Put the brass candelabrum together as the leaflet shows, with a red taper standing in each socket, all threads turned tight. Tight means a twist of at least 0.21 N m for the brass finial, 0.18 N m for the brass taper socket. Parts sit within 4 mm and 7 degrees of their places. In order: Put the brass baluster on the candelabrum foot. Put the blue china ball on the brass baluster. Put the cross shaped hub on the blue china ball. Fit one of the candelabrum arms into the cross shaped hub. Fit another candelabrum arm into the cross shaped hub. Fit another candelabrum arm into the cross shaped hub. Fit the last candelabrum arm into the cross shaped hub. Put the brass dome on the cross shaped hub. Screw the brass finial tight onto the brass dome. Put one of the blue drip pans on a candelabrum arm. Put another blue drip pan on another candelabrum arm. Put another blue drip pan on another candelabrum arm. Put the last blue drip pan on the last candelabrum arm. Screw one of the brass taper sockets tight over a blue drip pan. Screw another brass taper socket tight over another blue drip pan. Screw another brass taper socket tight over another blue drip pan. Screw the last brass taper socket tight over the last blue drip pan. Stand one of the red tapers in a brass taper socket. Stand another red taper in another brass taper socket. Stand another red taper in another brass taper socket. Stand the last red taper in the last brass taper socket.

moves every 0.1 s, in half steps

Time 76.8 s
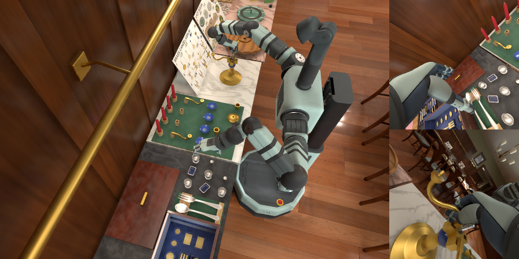C555 R552790597530595489592468478000t512543602i519539603m504531600r491536547e567723569 L505744391501600499598499482081t513510603i518411604m503411605r489410602e577711349

R504520498
R504524498e490518496
R502524498e490516494
R502518498
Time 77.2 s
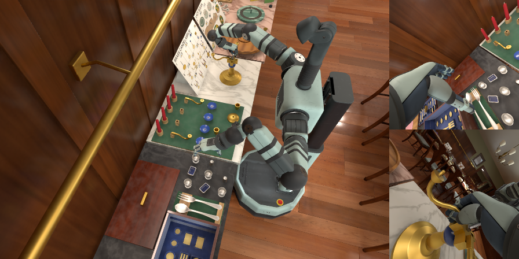C555 R552795597531594489592467478000t512543602i519539603m504531600r491536547e565727568 L505744391501600499598499482081t513510603i518411604m503411605r489410602e577711349

R502510498
hold
hold
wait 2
Rt502511495i497493496m500497498
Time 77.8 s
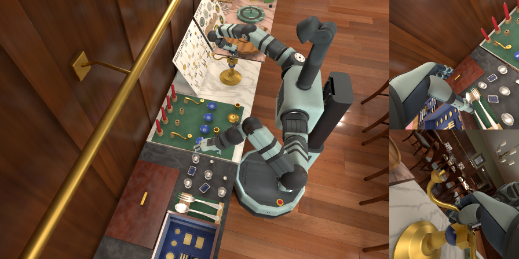C555 R552796597531595489592468478000t512543602i519539603m504531600r491536547e565728568 L505744391501600499598499482081t513510603i518411604m503411605r489410602e577711349

R502498498t500499500i500499500m500499500
Ri501500500m500501500
hold
Rt500499500i500500499m500502500
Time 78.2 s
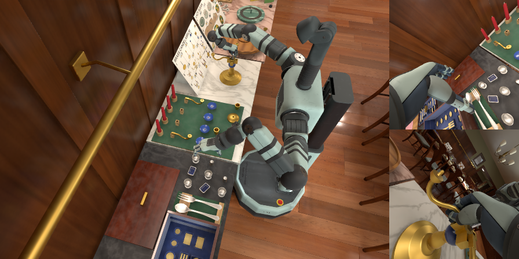C555 R552796597531595489592468478000t512541602i520541604m504532600r491536547e565728568 L505744391501600499598499482081t513510603i518411604m503411605r489410602e577711349

Rm500502500
Rt500494500i500504500m500506501
Rt500485502i502509501m500517504r500499502
Rt500476502i501512501m500525505r500498507
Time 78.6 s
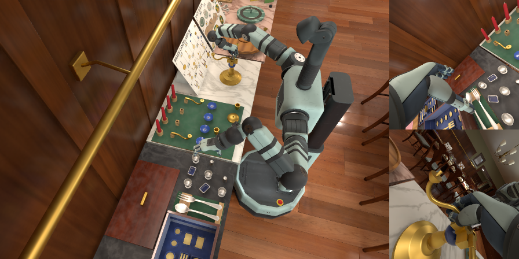C555 R552796597531595489592468478000t513541600i521545604m504535599r491536547e565728568 L505744391501600499598499482081t513510603i518411604m503411605r489410602e577711349

Rt500475503i500513501m500528506r500498506
Rt500487502i499510501m501515503r501498507
Rt500496501m501505501r500499506
Rt500500501i499502500m501499501r500500506
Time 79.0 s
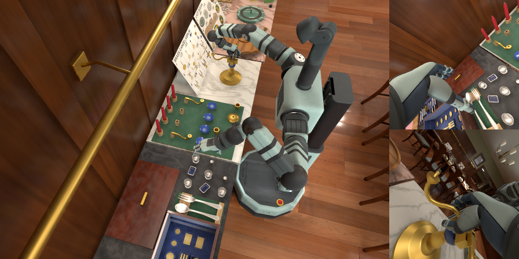C555 R552795597531595489592468478029t513518604i521559606m505561605r492533554e565727568 L505744391501600499598499482081t513510603i518411604m503411605r489410602e577711349

Rr500501506
Rm500499500
Rr500502505
hold
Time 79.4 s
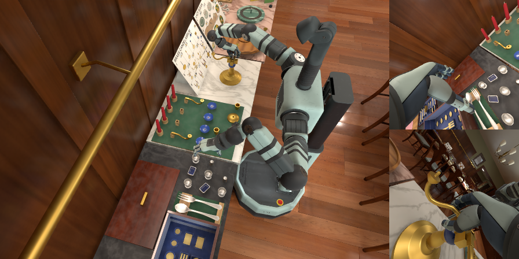C555 R552795597531595489592468478028t513519605i520559605m505559605r492533556e565727568 L505744391501600499598499482081t513510603i518411604m503411605r489410602e577711349

R504502500
R502490500r499501503
R496472502r499501502
R490448502r500500498
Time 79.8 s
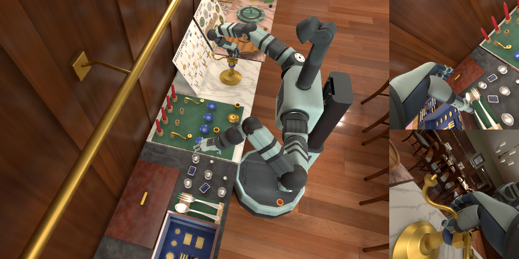C555 R551792597531595489592468478028t513519605i520559605m505559605r491534560e565726568 L505744391501600499598499482081t513510603i518411604m503411605r489410602e577712349

R492430494r500499497e492448472
R516422468r500499497e498416460
R542424444500498500500e510396450
R563440430
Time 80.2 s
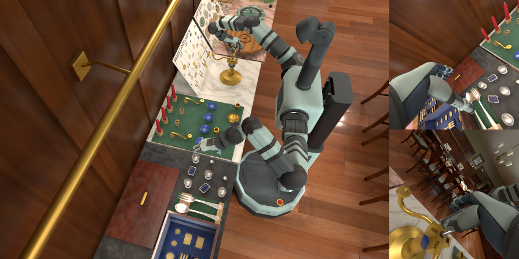C555 R554776592531595489592468478028t513519605i520559605m505559605r491534556e566708560 L505744391501600499598499482081t513510603i518411604m503411605r489410602e577711349

R569462427
R554486444e498464456
R534502464e492490474
R518508486e492500488
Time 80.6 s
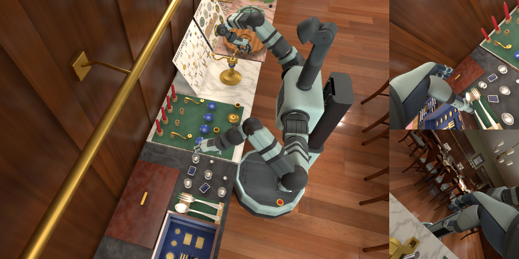C555 R565772579530595490592468478028t513519605i520559605m505559605r491534556e565698549 L505744391501600500598499482081t513510603i518411604m503411605r489410602e577711349

Re496502498
hold
R504500498
B500500502
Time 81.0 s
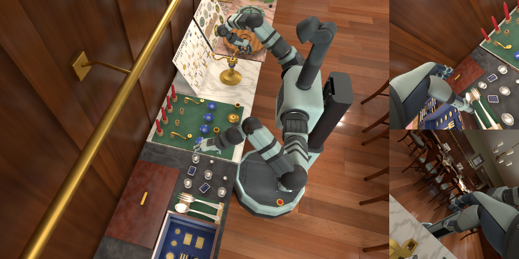C555 R566772579531594489592467478028t513519605i520559605m505559605r491534556e564698548 L505744391501600499598499482081t513510603i518411604m503411605r489410602e577711349

B500500510
B500499524
B500499539
B499499552
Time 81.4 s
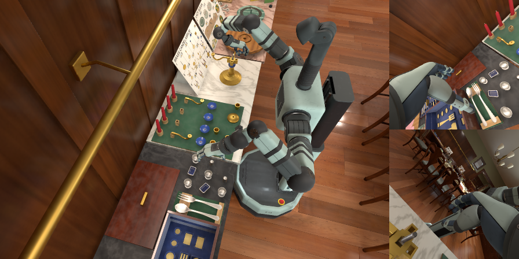C555 R558772575532594491593467485028t513519605i520559605m505559605r491534556e559698544 L510744384501600499599499489081t513510603i518411604m503411605r489410602e585711346

B499499562
B500498568
R504498500 B500498569
B499498567
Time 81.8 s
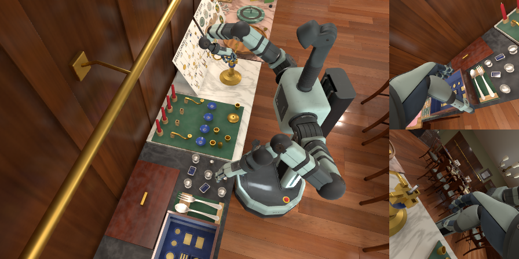C555 R538772559533594498594467503028t513519605i520559605m505559605r491534556e544698530 L529744362501600500600499509081t513510603i518411604m503411605r489410602e609711341

B499499560
B500499550
B500499537
B500499522
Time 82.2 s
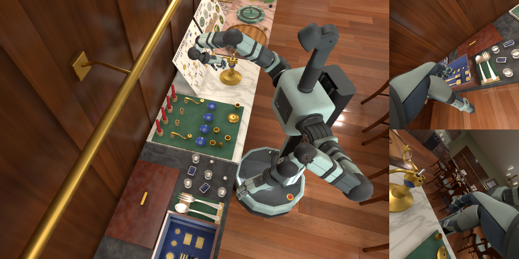C555 R524772545533594503593467518028t513519605i520559605m505559605r491534556e535698517 L546744349501600500597499524081t513510603i518411604m503411605r489410602e628711340

hold
hold
hold
hold
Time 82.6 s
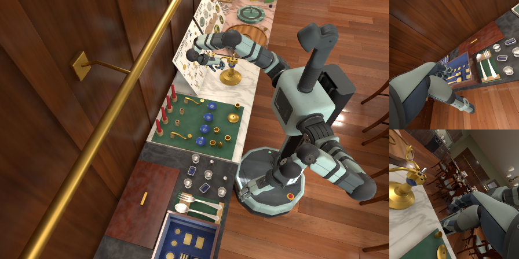C555 R523772544533594503593467519028t513519605i520559605m505559605r491534556e535698516 L547744348501600500597499526081t513510603i518411604m503411605r489410602e630711340

hold
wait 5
R502500502
hold
hold
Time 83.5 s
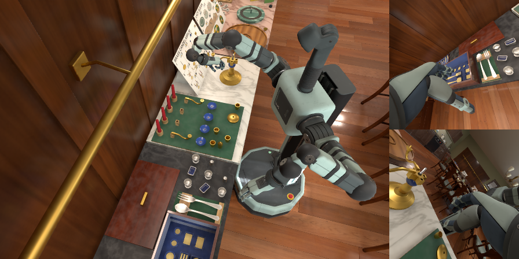C555 R523772544533594503593467519028t513519605i520559605m505559605r491534556e535698516 L547744348501600500597499526081t513510603i518411604m503411605r489410602e630711340

R488512482500516502500
R470524456500534506500
R450532434500550510500
R437540416502562512500
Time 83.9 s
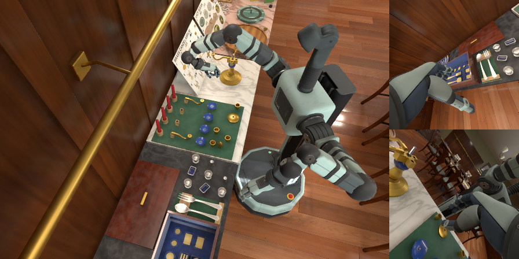C555 R514778533528596495596472492028t513519605i520559605m505559605r491534556e536699528 L547744348501600500597499526081t513510603i518411604m503411605r489410602e630711340

R431542409502570512500
R431544407504572510500
R433544405506570510500
R433544405506570510500
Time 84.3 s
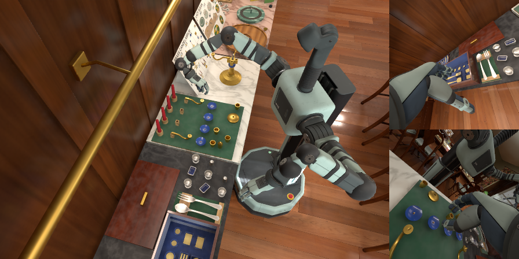C555 R499788511516598488580480443028t513519605i520559605m505559605r491534556e534710539 L547744348501600500597499526081t513510603i518411604m503411605r489410602e630711340

R431546405508570510500
R431548405510570510500
R431548405510570508500
R431548403510570506500
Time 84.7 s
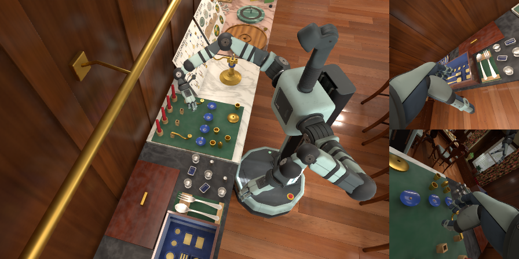C555 R483798490505599490541489410028t513519605i520559605m505559605r491534556e530718538 L547744348501600500597499526081t513510603i518411604m503411605r489410602e630711340

R431550403510570506500
R431550405510570504500
R435550408510566502500
R441548416510560502500
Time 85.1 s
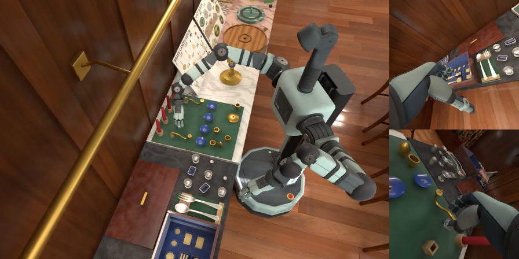C555 R469809470501600497492497400028t513519605i520559605m505559605r491534556e525726527 L547744348501600500597499526081t513510603i518411604m503411605r489410602e630711340

R458540436506544502500
R476528460504528500500
R490516482502514500500
R498506496500504502500
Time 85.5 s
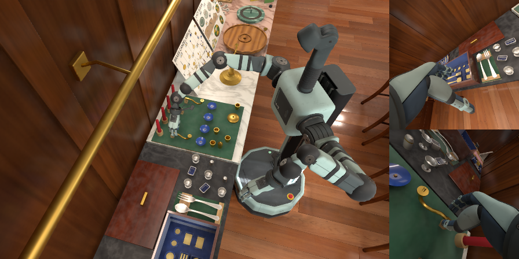C555 R463814462501600500474500404028t513519605i520559605m505559605r491534556e523731518 L547745348501600500597499526081t513510603i518411604m503411605r489410602e630711340

R502500500
hold
R502504502
R500526500
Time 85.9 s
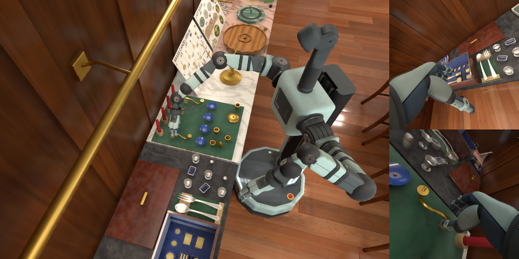C555 R463815462500600499474499403028t513519605i520559605m505559605r491534556e522731518 L547744348501600500597499526081t513510603i518411604m503411605r489410602e630711340

R500548500
R500552502
R500538502
R504520502
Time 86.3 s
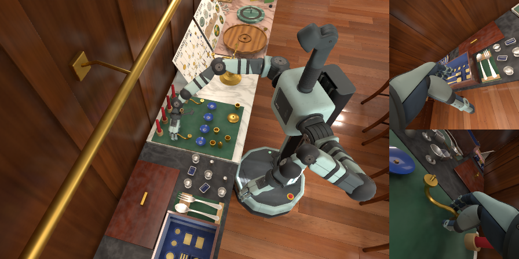C555 R463825462500600499474499403028t513519605i520559605m505559605r491534556e522739516 L547744348501600500597499526081t513510603i518411604m503411605r489410602e630711340

hold
hold
hold
R500502502t500503500i500498500m500498500
